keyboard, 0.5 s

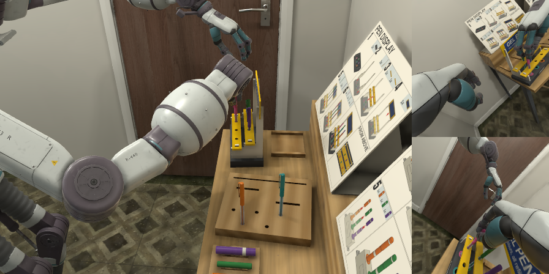R 48 618 1117, 11 94 31, 7 -32 94, 0, tips 23 58 149, 30 76 155, 5 76 155. L 46 574 1377, 12 99 -5, -92 13 38, 32, tips 23 -65 146, 30 -117 155, 6 -118 155. Base. Camera 769, -3 56 83, 100 6 0

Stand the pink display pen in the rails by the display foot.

R> d1 f1 z5 thumb -1 -11 3 index 1 7 1 middle 0 7 1
